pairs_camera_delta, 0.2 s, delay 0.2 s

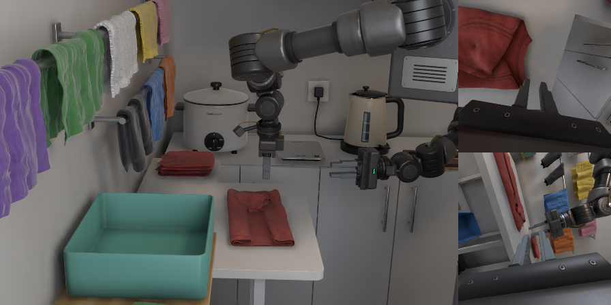R 297 48 1752, -99 3 -15, 2 -95 -30, 20. L 107 58 1788, -2 91 41, 9 -41 91, 20. Base. Camera 645, 1 -95 -30

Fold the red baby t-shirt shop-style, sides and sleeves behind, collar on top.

R: position x=+0 y=+0 z=+0 | L: position x=-31 y=-9 z=-37 rotation rx=-6.2 ry=-5.8 rz=-2.6 | base forward=+0 left=+0 turn_left=+0.0
